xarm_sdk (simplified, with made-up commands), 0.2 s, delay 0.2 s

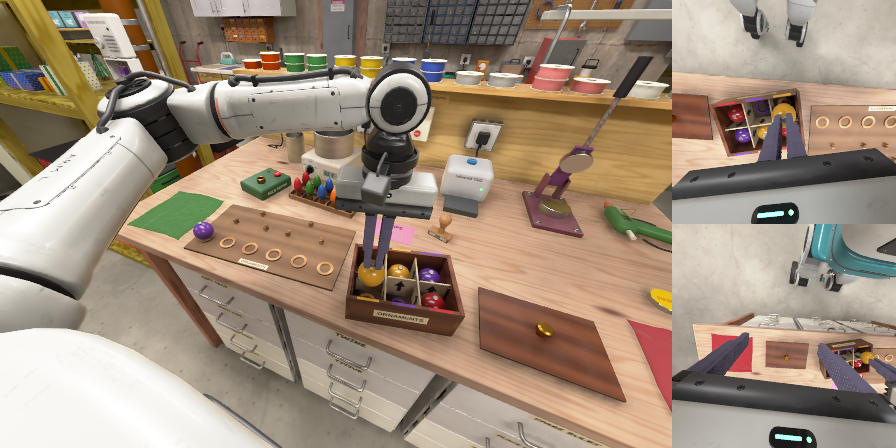R 332 -242 331, 0 0 -100, 0 100 0, 128. L 425 114 145, 0 0 -100, -30 95 0, 8. Base. Camera 145 40 466, 68 36 -64, 47 -88 0
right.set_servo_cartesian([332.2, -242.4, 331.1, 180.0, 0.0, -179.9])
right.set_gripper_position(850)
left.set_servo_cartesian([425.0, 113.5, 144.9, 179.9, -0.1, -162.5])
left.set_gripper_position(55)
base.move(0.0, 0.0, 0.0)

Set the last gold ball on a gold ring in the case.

right.set_servo_cartesian([332.2, -242.5, 330.7, 180.0, 0.0, -180.0])
left.set_servo_cartesian([425.1, 114.0, 128.8, 180.0, 0.0, -162.6])
left.set_gripper_position(37)
base.move(-0.2, 0.0, 0.0)
